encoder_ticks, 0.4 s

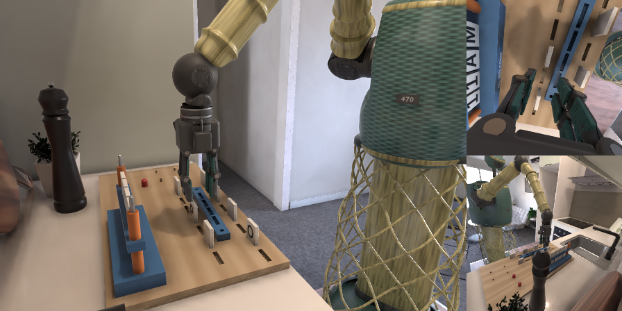R joints 131 -13 -18 97 34 -41 92, 786 -262 113, 0 0 -100, -85 52 0, 38. Torso joints 730. Base. Camera 1230 187 381, -74 -60 -30, -63 78 0
3537,1900,1848,3153,2436,1579,3099,38,730,0,0,2048

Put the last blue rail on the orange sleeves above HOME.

3515,1911,1900,3189,2418,1659,3129,38,731,0,0,2048
